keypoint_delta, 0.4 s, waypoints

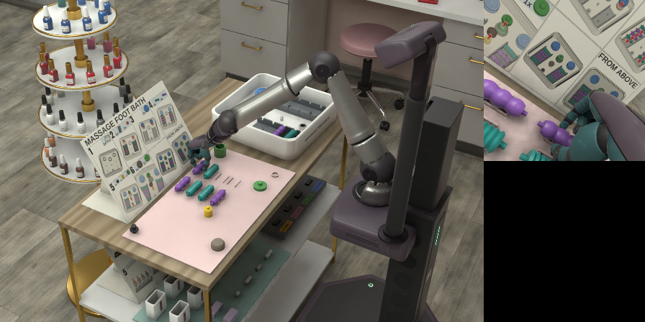R -143 1445 1906, 0 100 0, -86 0 50, 13, tips 15 26 125, 15 64 126, 7 44 74, -10 40 66, -22 39 59. Base. Camera 1474, 0 60 80, 100 0 0

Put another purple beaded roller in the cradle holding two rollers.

R504471503489501507511500494t501512497i502489497m500500495r500500495l501501496 B500500500
